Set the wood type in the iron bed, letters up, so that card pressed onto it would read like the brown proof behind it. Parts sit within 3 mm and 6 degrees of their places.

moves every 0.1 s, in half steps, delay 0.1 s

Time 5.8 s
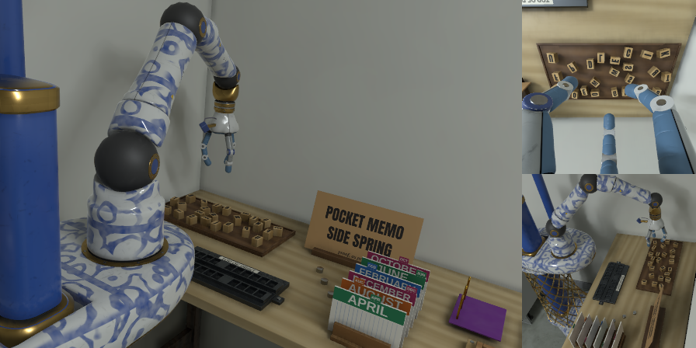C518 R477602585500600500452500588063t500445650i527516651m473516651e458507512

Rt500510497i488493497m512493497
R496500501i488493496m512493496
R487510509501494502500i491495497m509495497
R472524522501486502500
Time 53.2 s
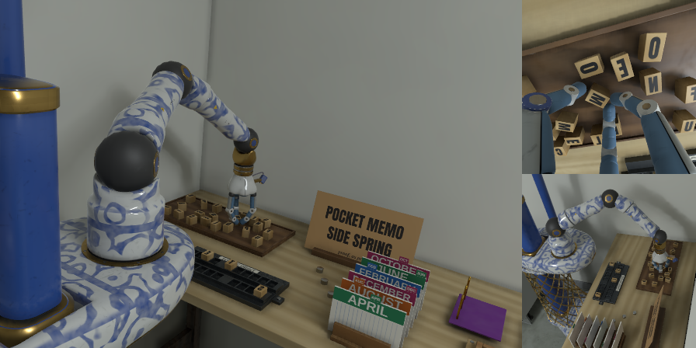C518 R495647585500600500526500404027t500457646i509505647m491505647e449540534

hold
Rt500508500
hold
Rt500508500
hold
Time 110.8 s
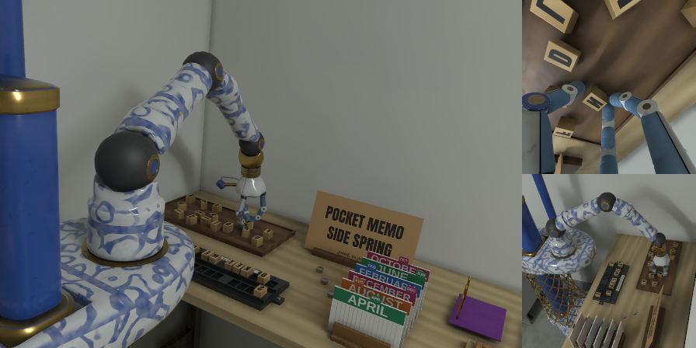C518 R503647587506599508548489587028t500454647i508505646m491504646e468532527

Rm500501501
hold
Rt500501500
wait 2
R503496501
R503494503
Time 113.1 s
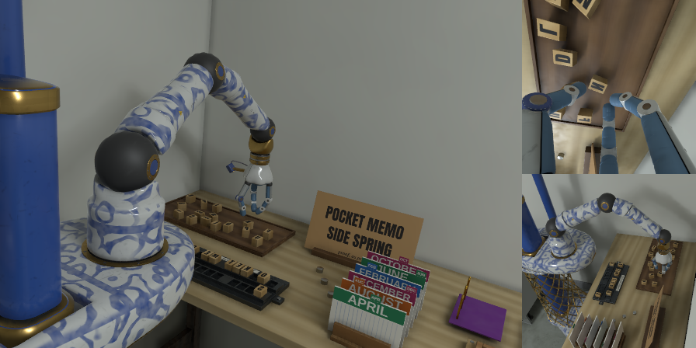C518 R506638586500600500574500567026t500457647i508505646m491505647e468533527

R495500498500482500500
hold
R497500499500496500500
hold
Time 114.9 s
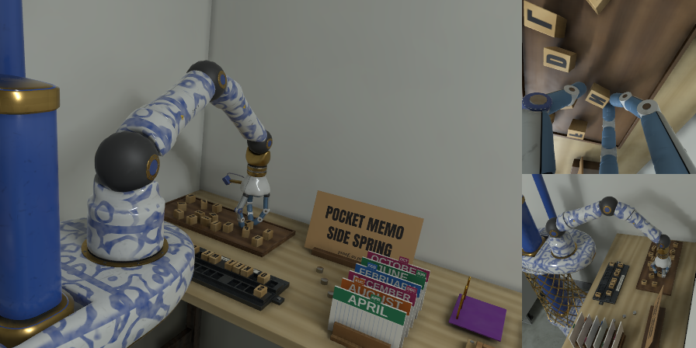C518 R505647585500600500567500575026t500457647i508505646m491505647e470537529

hold
hold
Rt500505500
Rt500507499i501498500m501499499
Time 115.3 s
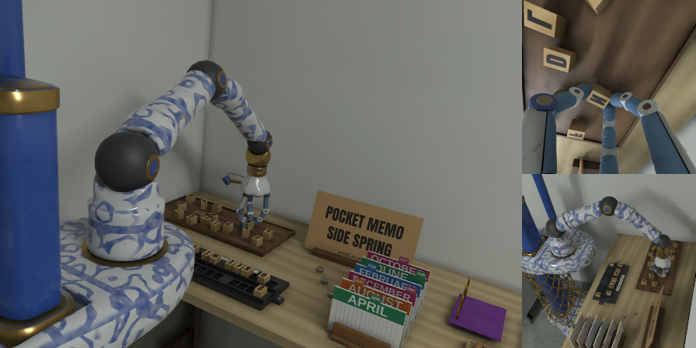C518 R505647585500600500567500575022t500464647i508506647m491505647e470537529

Rt500508498
Rt500509498i501496500m501497499
Ri501495500m500496499
Rt500509498i500494500m500494499
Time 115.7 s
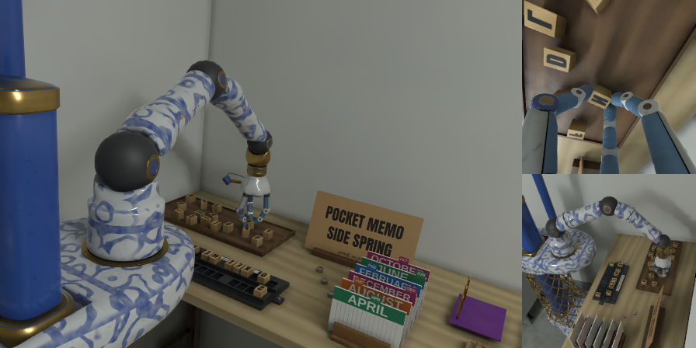C518 R505647585500600500567500575021t500466647i509506647m492507647e470537529

hold
hold
hold
R500482500
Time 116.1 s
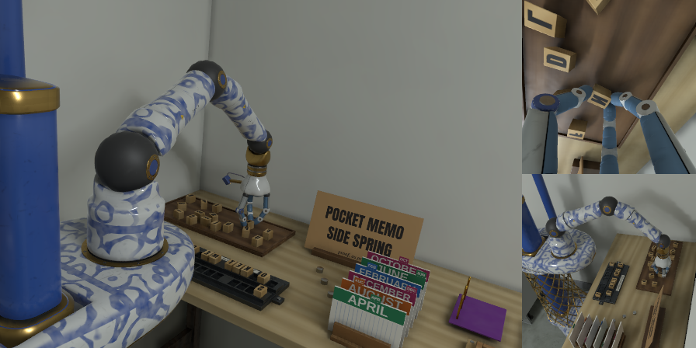C518 R505647585500600500567500575021t500466647i509506648m491506647e470537529

R498460494
R485442473497498499500
R468440446495496498500
R452460420493494498500e455420466
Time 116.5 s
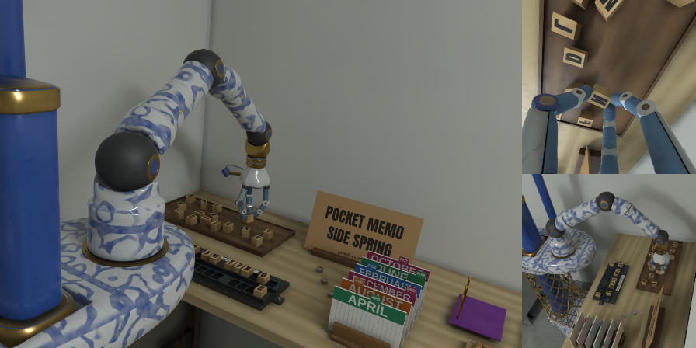C518 R503638582501600499566500575021t500466647i509506648m491506647e468531526

R442486400493492498500
R439500393490492497500
R436502390490492497500
R436504390489492498500
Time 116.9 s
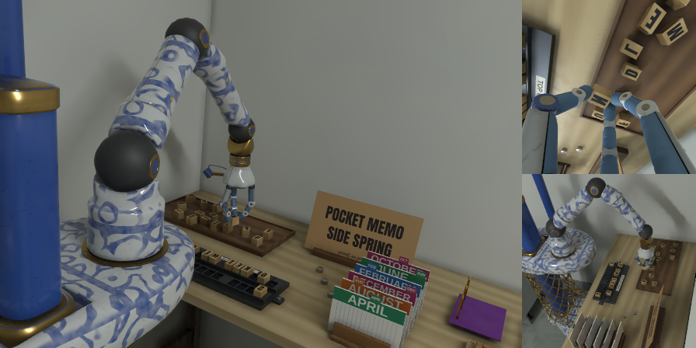C518 R492635561503600495562502579021t500466647i509506648m491506647e459515518

R436504390489492500500
R436504390489492500500
R436504390490492497500
R437508393490492497500
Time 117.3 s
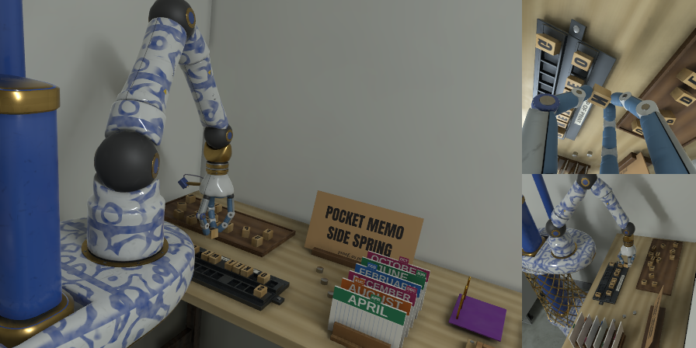C518 R479636538505599489557506582021t500466647i509506648m491506647e452505510

R442512400489492500500
R459520426
R475522456494498500500
R488516481
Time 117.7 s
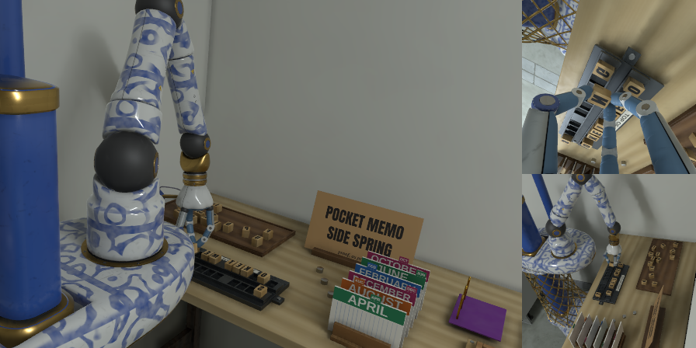C518 R469639520507599485553509584021t500466647i509506648m491506647e446501505

hold
hold
hold
hold
R500500500
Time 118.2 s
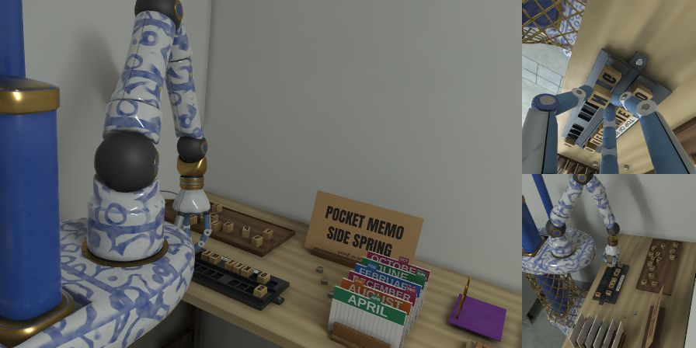C518 R468640519507598483553511584021t500466647i509506648m491506647e446502507

R500504500503500501500
R499510498505498502500
R499514498505498502500
R499516498
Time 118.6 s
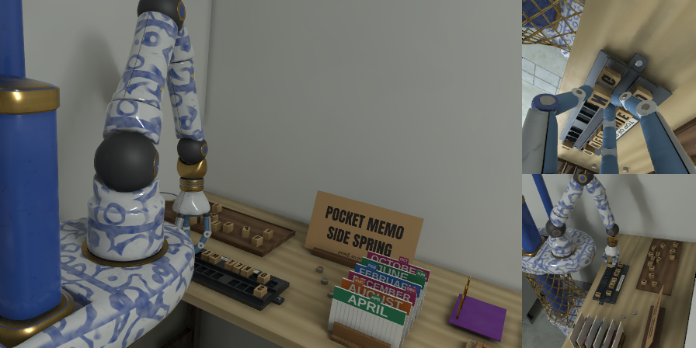C518 R468641519506599486552509585021t500466647i509506648m491506647e447502507

R500514500
R500510500
R499506503
R498502505
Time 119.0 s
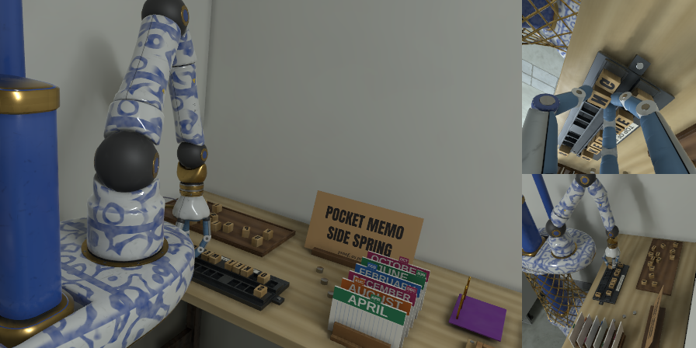C518 R468644519506599486552509585021t500466647i509506648m492506647e448504509

R500502506503500501500
R503504501510500505500
R503504497516500507500
R506506493520500507500t500501499i501501499m499500500
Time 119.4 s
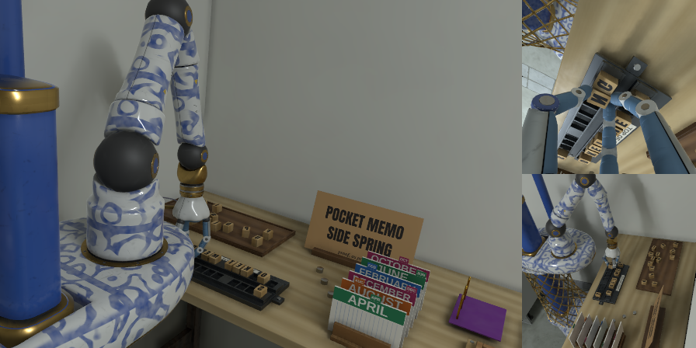C518 R467645519504599490552506585021t500466647i509505648m492505647e451504509

R506506493520500507500i502502500m499499500
R507506495517500506500t500503498i503503500
R504504499511500506500t500505498i501501499m499498500
R502502499t500507498i498499499
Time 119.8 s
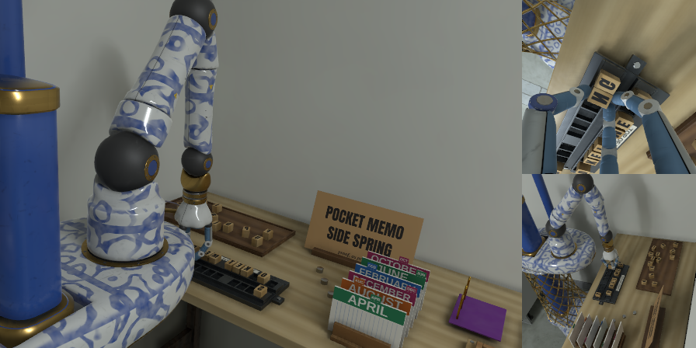C518 R468646518499600503552498585024t500464646i511507648m491505647e464502504

R503500501503500501500t500509498i497498499m500497500
hold
hold
R501502502t500501501i499498500m500499500
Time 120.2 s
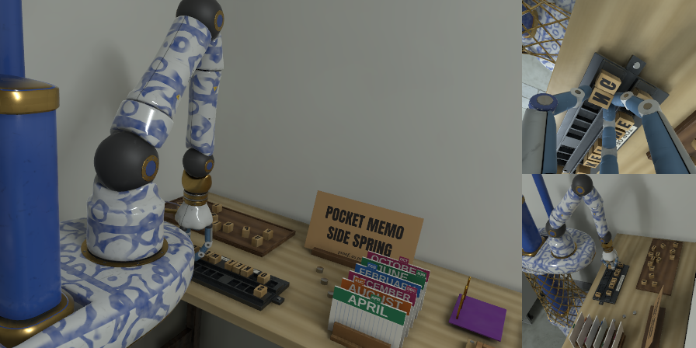C518 R468646518498600504552498585022t500466646i509506647m491506647e467502503

R500500500i498497499m501499499
R500498500t500503501i497496498m501498498
R500494500t500506500i497496498m500498498
R500490500t500508499i497496498m500497499
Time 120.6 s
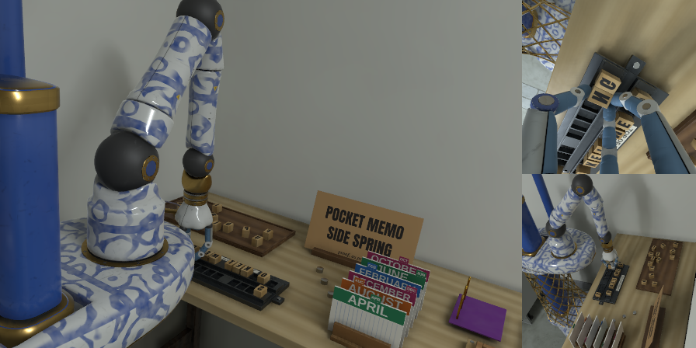C518 R468646518498600504552498585021t500464648i508505647m492505646e467502503

R500486500t500509497
R500476500
R500470500
R499480498
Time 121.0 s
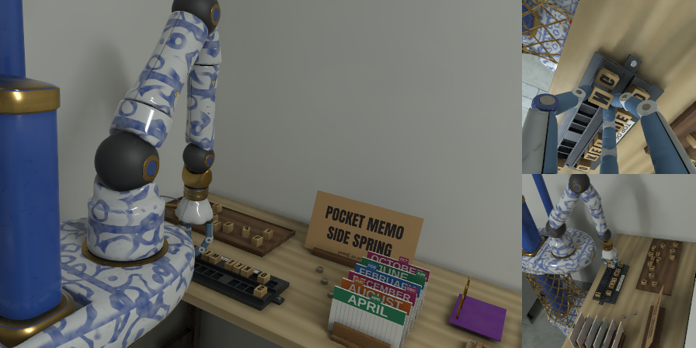C518 R468642518498600504552497585020t500466647i507506646m491506647e465500500

Rt500501499i502499500m501499500
R500498500i503498500m501498500
Rt500502498i504497500m502497500
R500496500t500504498m502496500
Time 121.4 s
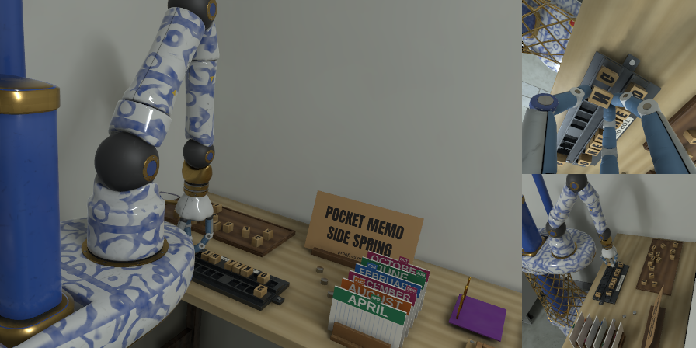C518 R468640518498600504552498585022t500464647i509505647m492506647e464498498

R500480500t500506498i501497500m501495500
R502462506t500508498i499497500m499495499
R518460536503500503500
R538470571505500509500
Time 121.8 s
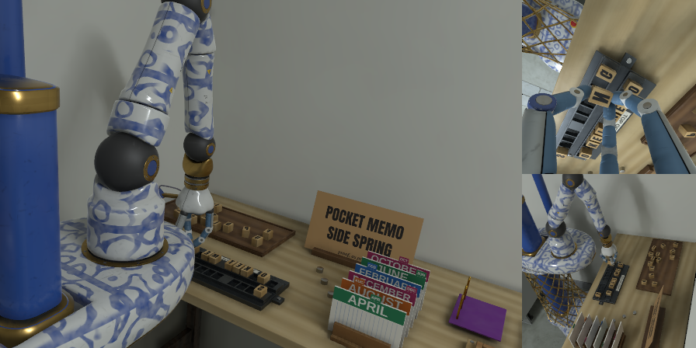C518 R468635519498600505552497585021t500465646i511504647m492505647e461495494

R554490597508500514500
R559508608509500513500t500503501i497501498m499500499e560540535
R560516612512500515500t500504501i496501498m498501499e563550542
R558518613512500515500t500506501i496501498m497500499e563556542
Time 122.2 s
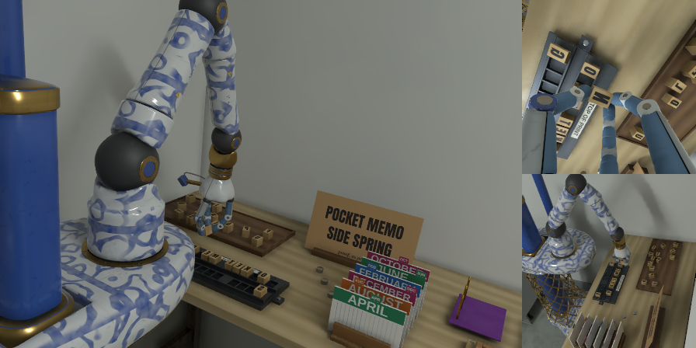C518 R479634540489599510552498585022t500465647i508506647m491506647e469499496

R560518612512500515500t500507500i498499498m499499499e564562538
R560518612511500513500t500507499i500496499m501497499e561568536
R561516614513500512500t500505498i502493500m503495500e557574538
R560518612514500514500
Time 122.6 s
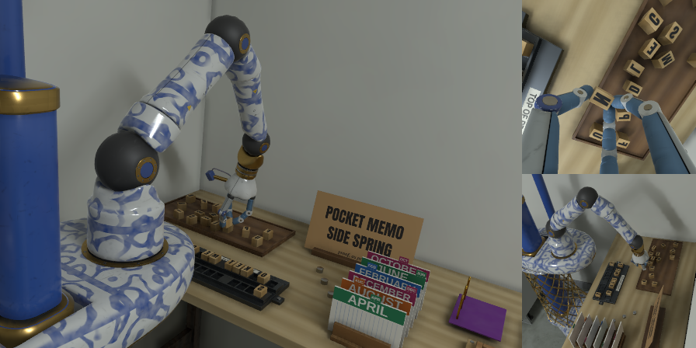C518 R491637564478596516553497585021t500467648i507507646m489507647e482512505

R556528607512500515500
R551538598511500513500
R535544568
R517544534
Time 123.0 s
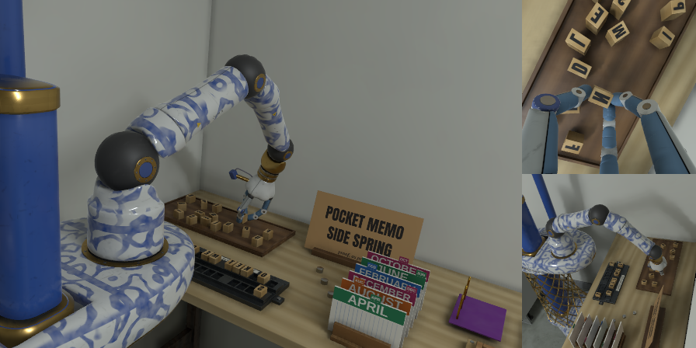C518 R502643585469592523552497585021t500465648i509505647m491506648e492531513

R505532513
R501518504
hold
R500504500t500501498i499500499m500499498
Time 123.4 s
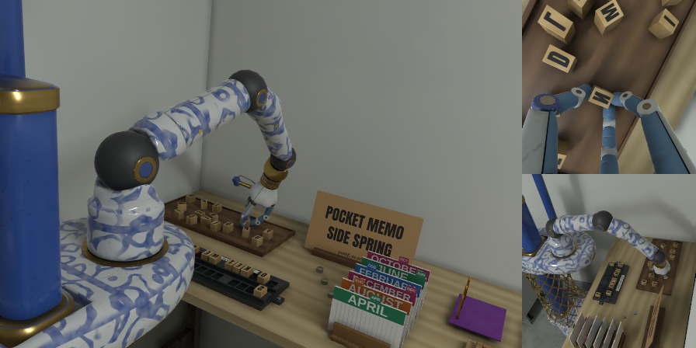C518 R503649588469592524553496585021t500465648i509505647m492505647e494539516

Ri498499499m498499499
Rt500502497
Rt500493499i498498499m498498500
Rt500491500
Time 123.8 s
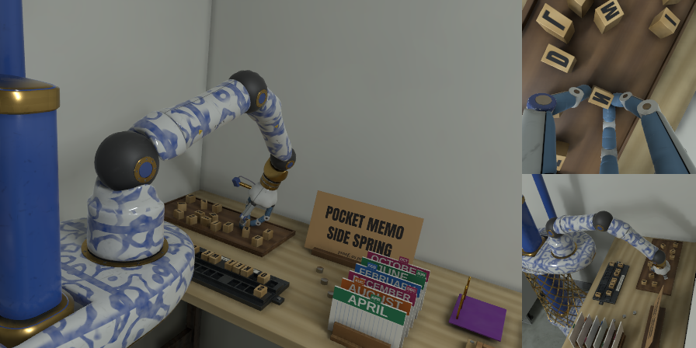C518 R503649588469592524553496585022t500464645i508505647m491506646e494539516

Rt500487501i499498499m499497501
Rt500495501i501500500m501498501
Rt500501501i501501501m502499501
Rm502501501
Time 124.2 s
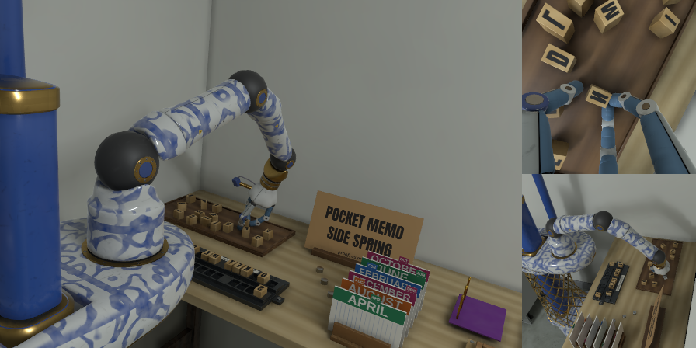C518 R503649588469592524553496585027t500453646i508504646m492503647e494539516

Rt500505500m501503500
Rt500506500m499504500
Rt500507500
Rm499500500
Rt500502500m499499500
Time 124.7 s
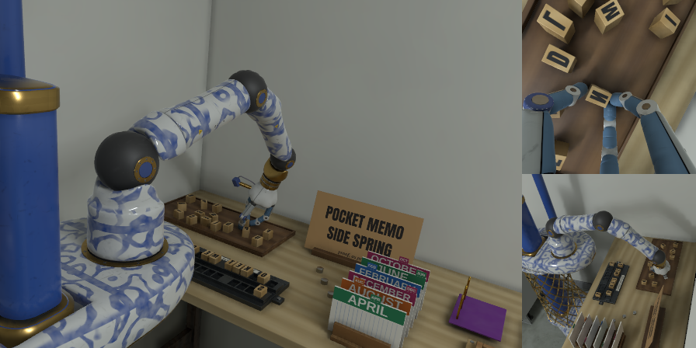C518 R503649588469592524553496585024t500460647i508505647m492506647e494539516

Rt500497500
Rt500492500m499498500
Rm499497500
R501498502t500491499m498497500
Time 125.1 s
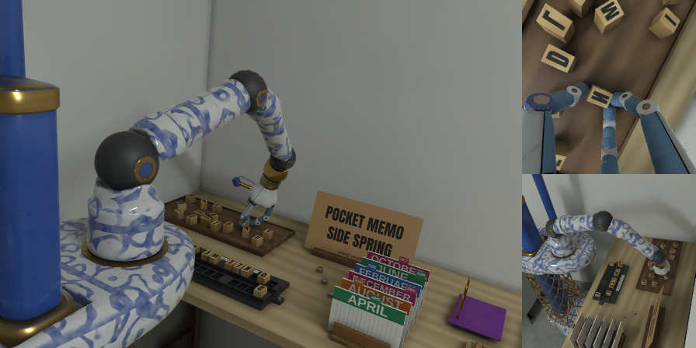C518 R503649588469592524553496585025t500459647i508505647m492505647e494539516

R501494504
R501484502t500500499m500501500
R500472500499500498500t500505501m501502500
R498472501495500493500m501502500
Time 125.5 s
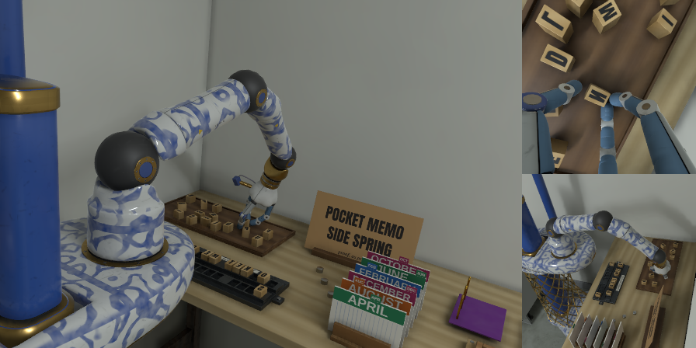C518 R503648588469592524553496585030t500451646i508505647m490503647e494539516

R498484501495500493500t500504501
Rt500502500
hold
hold
